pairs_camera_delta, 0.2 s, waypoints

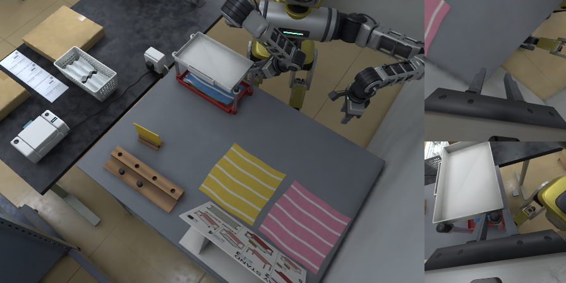R 175 -299 1328, -57 -7 82, 60 -72 36, 32. L 480 -96 1191, 1 45 89, 16 -88 44, 41. Base. Camera 1236, -1 -45 -89

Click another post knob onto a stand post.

R: position x=+3 y=-2 z=-8 rotation rx=+0.0 ry=+0.1 rz=+0.0 | base forward=+0 left=+0 turn_left=+0.0
